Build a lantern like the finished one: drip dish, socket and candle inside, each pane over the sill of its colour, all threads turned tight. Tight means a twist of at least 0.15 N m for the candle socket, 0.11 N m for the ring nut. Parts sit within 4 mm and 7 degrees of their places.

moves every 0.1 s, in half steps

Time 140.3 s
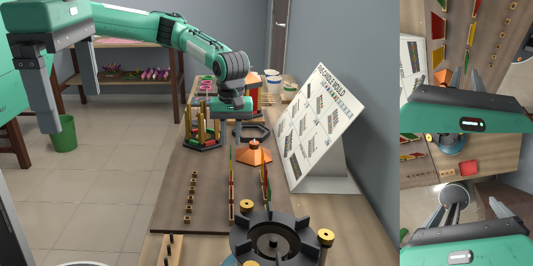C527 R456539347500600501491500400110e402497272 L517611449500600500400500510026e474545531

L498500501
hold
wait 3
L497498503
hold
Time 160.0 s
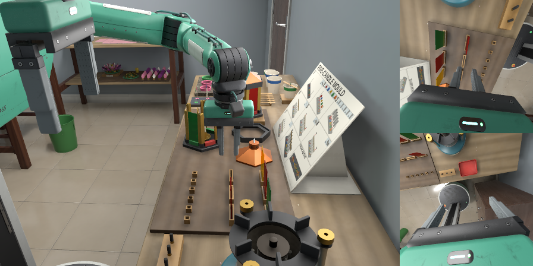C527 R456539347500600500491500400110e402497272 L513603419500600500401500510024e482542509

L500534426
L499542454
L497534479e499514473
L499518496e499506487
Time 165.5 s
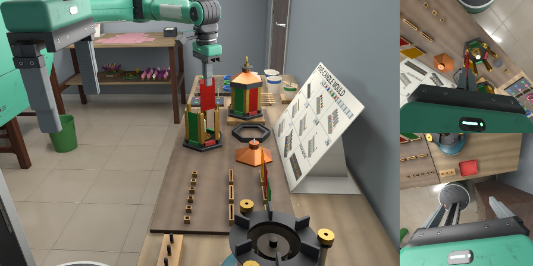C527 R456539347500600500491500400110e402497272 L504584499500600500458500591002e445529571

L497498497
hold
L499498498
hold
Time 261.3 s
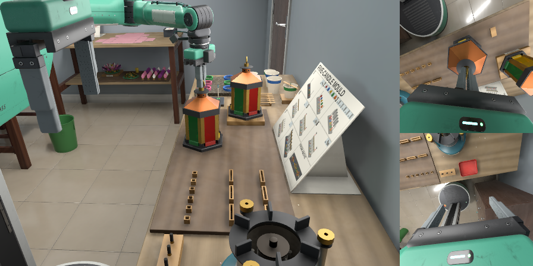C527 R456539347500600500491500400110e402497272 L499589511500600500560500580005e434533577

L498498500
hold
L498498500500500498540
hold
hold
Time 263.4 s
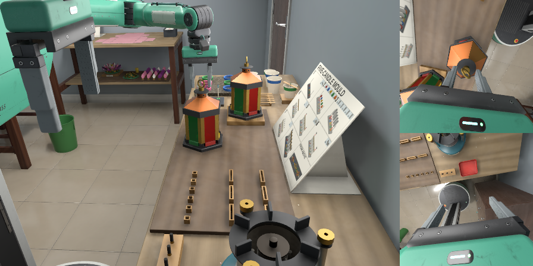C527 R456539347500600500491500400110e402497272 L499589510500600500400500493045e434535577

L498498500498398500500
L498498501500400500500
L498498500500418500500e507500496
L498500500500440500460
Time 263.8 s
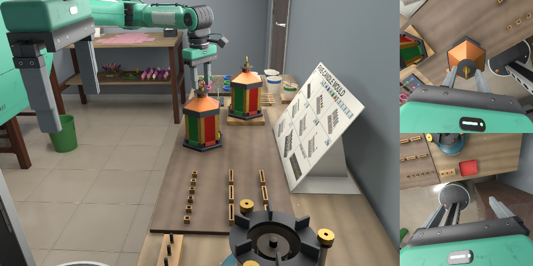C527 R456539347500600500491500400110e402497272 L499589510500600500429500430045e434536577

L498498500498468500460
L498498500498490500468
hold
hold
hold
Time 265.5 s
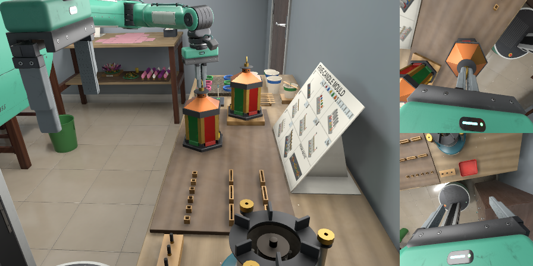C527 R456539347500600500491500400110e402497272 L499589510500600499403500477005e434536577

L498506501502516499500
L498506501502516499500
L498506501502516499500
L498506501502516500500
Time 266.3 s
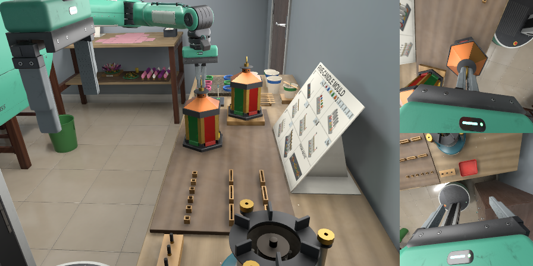C527 R456539347500600500491500400110e402497272 L499589510500600499400500500005e434534577

L498506501502508499500
L498498501500498500500
hold
hold
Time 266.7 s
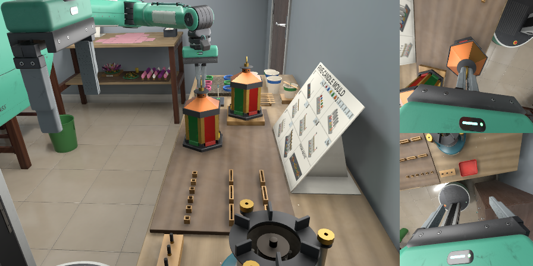C527 R456539347500600500491500400110e402497272 L499589510499600499400499501005e434534577

L498498500
hold
L498500500
L498504500500504500500
L498506500500506500500
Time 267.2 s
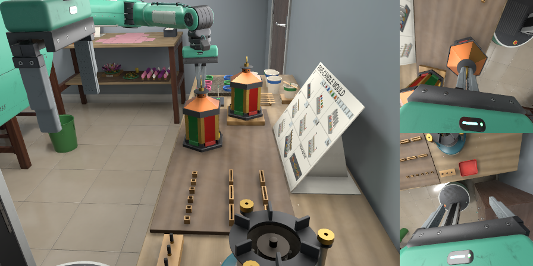C527 R456539347500600500491500400110e402497272 L499589510499600499400499501005e434534577

L498506500500510498500
L498506500500514498500
L500506502500510500500
hold
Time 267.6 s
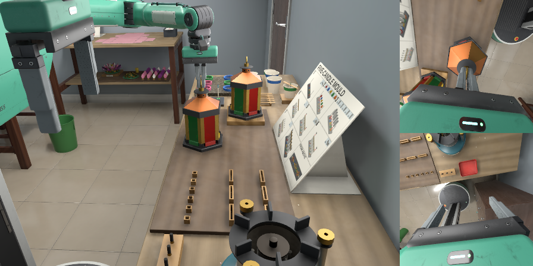C527 R456539347500600501491500400110e402497272 L499589510499600499400499508005e434535577

hold
hold
L498506500500502498500
L498506500500504498500
L498508501500506500500
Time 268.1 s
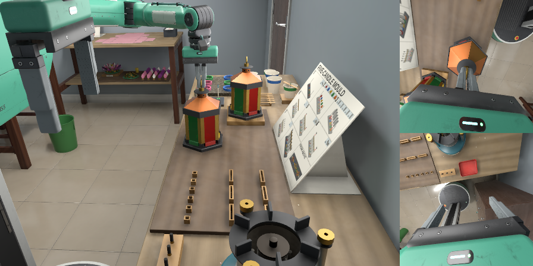C527 R456539347500600500491500400110e402497272 L499589510499600499400499510005e434535577

L498508501500506500500
hold
hold
L500500502500500500500
hold
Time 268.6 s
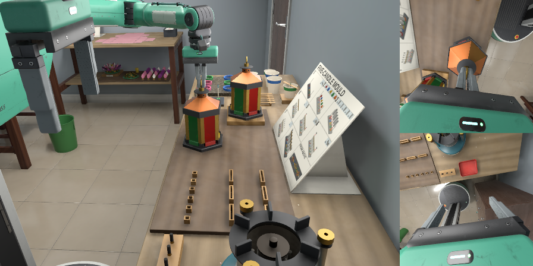C527 R456539347500600500491500400110e402497272 L499589510499600499401499511005e434535577

hold
hold
L498498500
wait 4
L498498500500500500539
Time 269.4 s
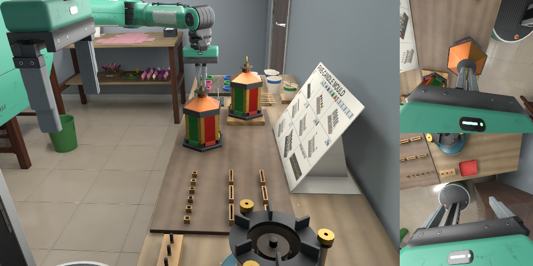C527 R456539347500600500491500400110e402497272 L499589510499600499401499511005e434535577

hold
hold
hold
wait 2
L496496501
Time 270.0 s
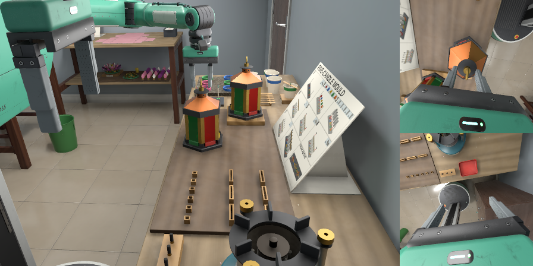C527 R456539347500600500491500400110e402497272 L499589510499600499401499511044e434535577

L496492501500502498500
L492472500
L485440500
L464414503
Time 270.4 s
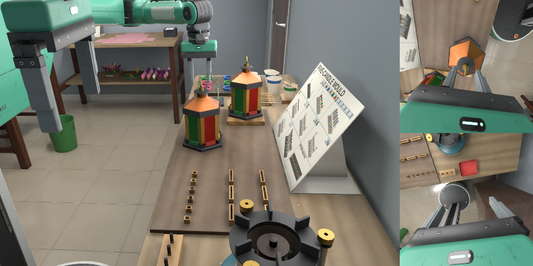C527 R456539347500600500491500400110e402497272 L498582511500600500401500512044e433533578

L436404507500500498500
L416412508
L411436509
L428462509
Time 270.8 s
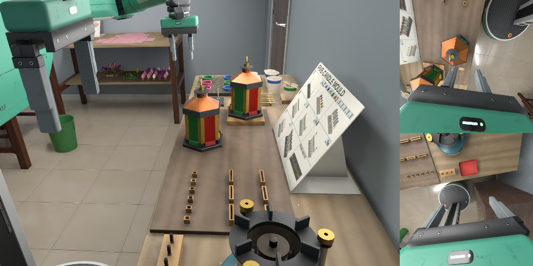C527 R456539347500600500491500400110e402497272 L482564512501600500401501512044e424526583

L455486505
L479498501
hold
hold
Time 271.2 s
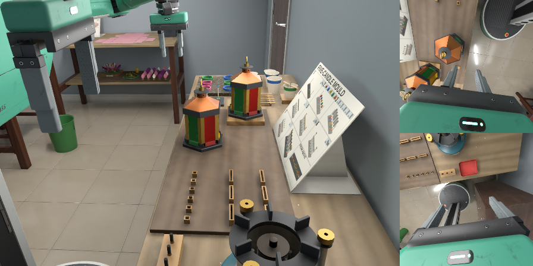C527 R456539347500600500491500400110e402497272 L476563513501600500401501512044e419525585

hold
hold
hold
hold
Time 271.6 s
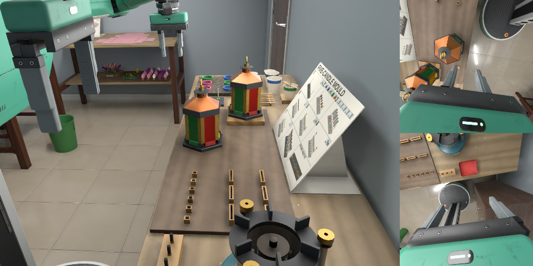C527 R456539347500600500491500400110e402497272 L476563513500600500401500512044e419525585

hold
hold
hold
hold
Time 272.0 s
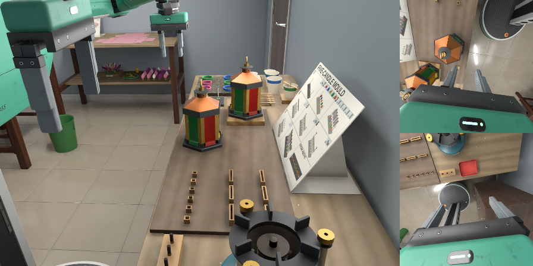C527 R456539347500600500491500400110e402497272 L476563513500600500401500512044e419525585

hold
hold
hold
hold
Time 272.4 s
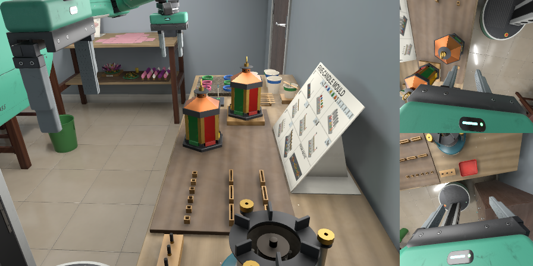C527 R456539347500600500491500400110e402497272 L476563513500600500401500512044e419525585

done
